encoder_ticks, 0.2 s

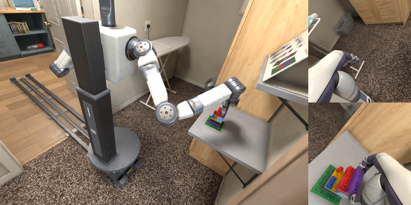R joints -44 42 78 101 77 -81 -38, 221 -682 116, 0 -13 -99, 100 -4 0, 57, tips 14 8 124, 23 81 125, 6 81 124, -10 43 56, -22 41 51. L joints -31 33 22 134 59 -74 -31, 319 303 -12, 0 0 -100, -77 64 0, 96, tips 15 12 123, 21 -106 124, 4 -106 125, -13 -107 122, -28 -104 102. Torso joints 639. Camera -552 -631 610, 71 37 -60, 53 -85 10
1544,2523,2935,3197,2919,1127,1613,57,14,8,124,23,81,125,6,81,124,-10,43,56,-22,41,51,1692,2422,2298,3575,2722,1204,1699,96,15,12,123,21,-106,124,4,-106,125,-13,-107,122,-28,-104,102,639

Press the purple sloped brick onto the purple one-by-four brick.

1547,2521,2922,3183,2919,1129,1604,42,18,52,113,22,60,121,6,59,119,-10,43,56,-21,41,51,1697,2424,2294,3580,2716,1199,1708,96,15,12,123,21,-106,124,4,-106,125,-13,-107,122,-28,-104,102,638
